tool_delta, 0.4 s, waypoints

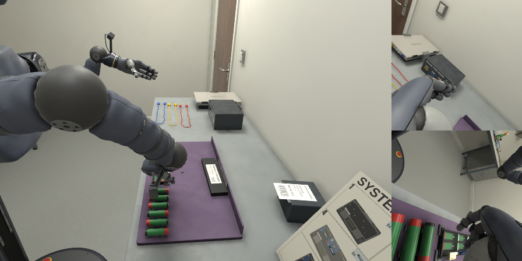R -102 498 636, 23 84 50, -91 0 42, 50, tips 15 2 125, 15 91 126, 7 44 74, -10 41 66, -21 39 59. L -212 239 1031, 74 41 -53, -56 -7 -83, 96, tips 15 12 123, 21 -106 124, 4 -106 125, -13 -107 122, -28 -104 102. Camera 566, 2 44 90, 100 -4 0

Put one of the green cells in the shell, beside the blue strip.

R516494496468505449499t500500500i500500500m500500500r500500500l500500500 L499499500
